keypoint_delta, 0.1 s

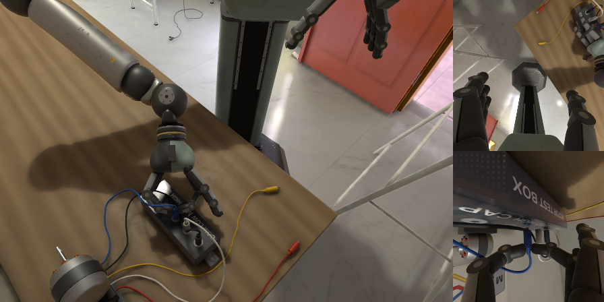R -61 565 280, 11 50 -86, 99 2 14, 6, tips 0 -13 129, 23 84 142, 0 11 130, -23 84 143. L 212 288 484, 0 100 0, -100 0 -7, 126, tips 0 76 145, 23 -74 147, 0 -74 147, -23 -74 147. Base. Camera 634, 6 78 62, 100 -7 0

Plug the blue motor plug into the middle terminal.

R499508502507502501494502499t500514491i500498500m500477484r500499500 L500500499499500501499500501 B500500500
